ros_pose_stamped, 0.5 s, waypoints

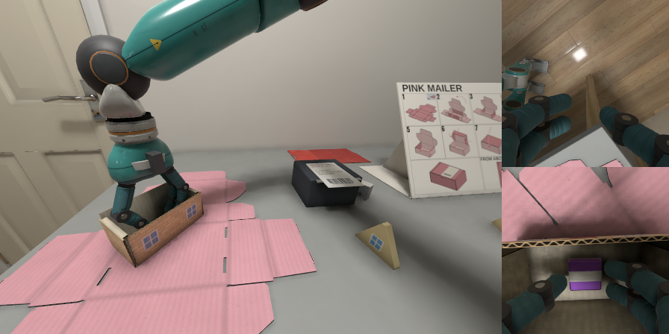R 465 -117 836, 1 0 -100, 23 -97 0, 35, tips 0 -26 145, 12 25 147, -12 27 146. L 364 288 973, 0 0 -100, 97 23 0, 25, tips 0 22 145, 12 -20 146, -12 -21 147. Base. Head -45 25. Camera 173 -65 1050, 64 -64 -42, -71 -71 0
right_pose: {position: {x: 0.4648, y: -0.1167, z: 0.8360}, orientation: {x: -0.993, y: -0.118, z: -0.004, w: 0.000}}
right_gripper: {position: 0.0346}
right_thumb: {thumb_x: 0.0000, thumb_y: -0.0257, thumb_z: 0.1453}
right_index: {index_x: 0.0115, index_y: 0.0254, index_z: 0.1468}
right_middle: {middle_x: -0.0115, middle_y: 0.0266, middle_z: 0.1464}
left_pose: {position: {x: 0.3636, y: 0.2877, z: 0.9725}, orientation: {x: -0.622, y: -0.783, z: 0.001, w: 0.001}}
left_gripper: {position: 0.0252}
left_thumb: {thumb_x: 0.0000, thumb_y: 0.0218, thumb_z: 0.1453}
left_index: {index_x: 0.0115, index_y: -0.0204, index_z: 0.1462}
left_middle: {middle_x: -0.0115, middle_y: -0.0207, middle_z: 0.1466}
base: {forward: 0.0000, left: 0.0000, turn_left: 0.000}
head: {pan: -0.785, tilt: 0.437}

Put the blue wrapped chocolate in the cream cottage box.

right_pose: {position: {x: 0.4648, y: -0.1167, z: 0.8390}, orientation: {x: -0.993, y: -0.118, z: -0.004, w: 0.000}}
right_gripper: {position: 0.0374}
right_thumb: {thumb_x: 0.0000, thumb_y: -0.0275, thumb_z: 0.1453}
right_index: {index_x: 0.0115, index_y: 0.0269, index_z: 0.1468}
right_middle: {middle_x: -0.0115, middle_y: 0.0270, middle_z: 0.1463}
left_pose: {position: {x: 0.3636, y: 0.2879, z: 0.9725}, orientation: {x: -0.622, y: -0.783, z: 0.001, w: 0.001}}
left_gripper: {position: 0.0253}
left_thumb: {thumb_x: 0.0000, thumb_y: 0.0221, thumb_z: 0.1460}
left_index: {index_x: 0.0115, index_y: -0.0203, index_z: 0.1461}
left_middle: {middle_x: -0.0115, middle_y: -0.0211, middle_z: 0.1467}
base: {forward: 0.0000, left: -0.0001, turn_left: 0.000}
